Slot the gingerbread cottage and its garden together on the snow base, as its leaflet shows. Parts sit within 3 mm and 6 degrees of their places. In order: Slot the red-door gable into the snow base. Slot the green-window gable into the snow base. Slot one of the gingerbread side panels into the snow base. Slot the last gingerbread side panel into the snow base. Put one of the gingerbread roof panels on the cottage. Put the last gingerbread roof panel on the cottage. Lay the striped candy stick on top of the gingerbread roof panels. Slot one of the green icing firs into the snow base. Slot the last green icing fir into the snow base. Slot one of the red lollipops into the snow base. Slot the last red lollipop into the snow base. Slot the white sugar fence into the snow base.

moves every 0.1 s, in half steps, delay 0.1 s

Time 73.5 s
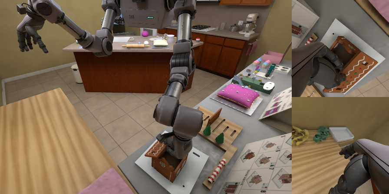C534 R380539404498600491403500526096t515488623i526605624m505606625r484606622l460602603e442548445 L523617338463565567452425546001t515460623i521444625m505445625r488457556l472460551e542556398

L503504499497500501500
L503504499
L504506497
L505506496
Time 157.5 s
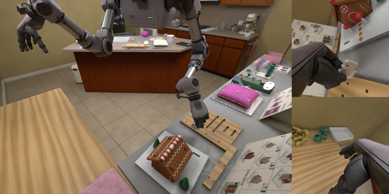C534 R380539404498600491403500526096t515488623i526605624m505606625r484606622l460602603e442548445 L572634380537593494513502599002t515461624i521444625m505444625r488458556l472460551e590566480

L482502433497536501500
L484502434499536502500
L485502432499536502500
L484502434499536502500
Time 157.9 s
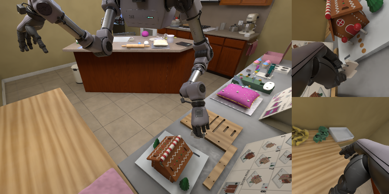C534 R380539404498600491403500526096t515488623i526605624m505606625r484606622l460602603e442548445 L568634365533593483540503592002t515461624i521444625m505444625r488458556l472460551e593567468

L483504436499536502500
L485504439499536502500
L487506445499532502500
L492514461497524501500
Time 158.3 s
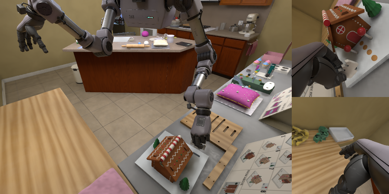C534 R380539404498600491403500526096t515488623i526605624m505606625r484606622l460602603e442548445 L565635351527593474563504578002t515461624i521444625m505444625r488458556l472460551e593567456

L494518478499514502500
L497514494500506500500
L499504497500502500500i498519491r500499500l500499500
hold
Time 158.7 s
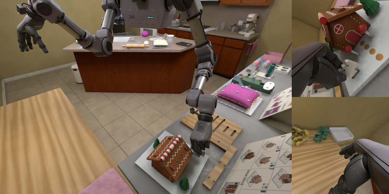C534 R380539404498600491403500526096t515488623i526605624m505606625r484606622l460602603e442548445 L563638346524593471570504571002t515461624i521444625m505444625r488458556l472460551e591568450

hold
L502502501499500502500
L502504501501502503500
L502508501
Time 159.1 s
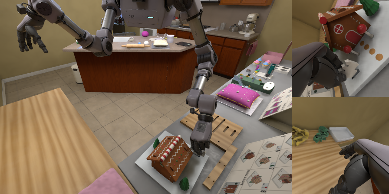C534 R380539404498600491403500526096t515488623i526605624m505606625r484606622l460602603e442548445 L564638346523593471570505571002t515461624i521444625m505444625r488457556l472460551e591568450

L500508500
L500510500
L500510500
hold
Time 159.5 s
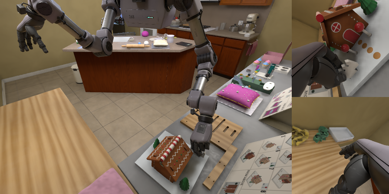C534 R380539404498600491403500526096t515488623i526605624m505606625r484606622l460602603e441548445 L564641346522593471570505571002t515461624i521444625m505444625r488457556l472460551e591568450

hold
hold
L500506500
L500510500
L500510500
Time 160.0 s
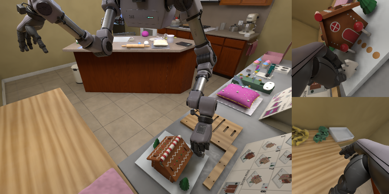C534 R380539404498600491403500526096t515488623i526605624m505606625r484606622l460602603e442548445 L564641346522593471570505571002t515461624i521444625m505444625r488457556l472460551e590569450

L500506500t504476489i499514494m500512494
L500504500t501492497i500505498m500504498
Lt500501500i500499500m500499500
hold
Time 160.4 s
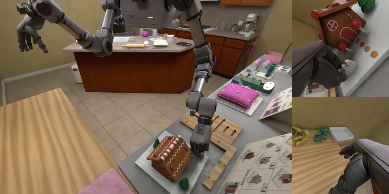C534 R380539404498600491403500526096t515488623i526605624m505606625r484606622l460602603e442548445 L564643346522593471570505571002t515461624i521444625m505444625r488457556l472460551e589569449

Li500499500m500499500
Lt500500499i500499500m500499500
Lt500502500i500497500m500497500
Lt500505500i500495500m500495500r500501503l500501502
Lt500506501r500502506l501502505
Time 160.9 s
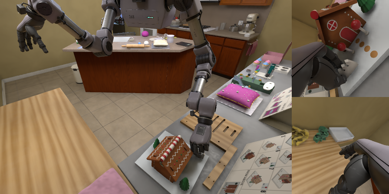C534 R380539404498600491403500526096t515488623i526605624m505606625r484606622l460602603e442548445 L564643347522593471570505571007t515464624i522441625m505442625r488457556l472460551e589569449

Lt500504500i500498500m500498500r500503507l501503505
Lr500502506l500502506
Lr500501504
Lr500500503l500500503
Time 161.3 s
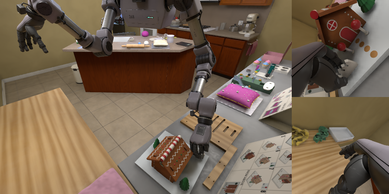C534 R380539404498600491403500526096t515488623i526605624m505606625r484606622l460602603e441548445 L564643347522593471570505571016t515469624i522437625m505438625r489460563l473463556e589569449

Lt500500501
hold
L500496500
L500482500
L500462500
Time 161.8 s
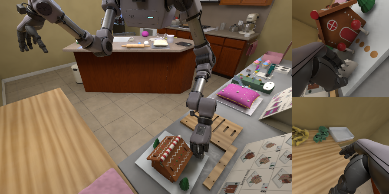C534 R380539404498600491403500526096t515488623i526605624m505606625r484606622l460602603e441548445 L564643347522593471570505571016t515469625i522437625m505438625r489460566l473463559e589569449

L502440501500498500500
L508422502500496500500t500501500i500499500m500498500
L519412506501490498500t500505500i500496500m500495500
L533418511502482496500t500508500i501492500m500492500
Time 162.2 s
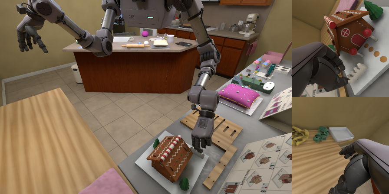C534 R380539404498600491403500526096t515488623i526605624m505606625r484606622l460602603e441548445 L564630347523593471569505572016t515469625i522437625m505438625r489460566l473463559e597564450

L548444517502474496500t500511500i501490500m500490500
L559468521504470497500t500511500i501489500m500489500
L561476522505474496500t500511499i501489500m500489500
L556474519503480495500t500507500i501493500
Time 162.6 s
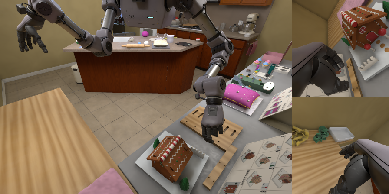C534 R380539404498600491403500526096t515488623i526605624m505606625r484606622l460602603e441548445 L574617351529593478556502583037t515479625i523427625m505427625r489460566l473463559e612553450

L539474512501488498500
L523476508
L510486503
hold
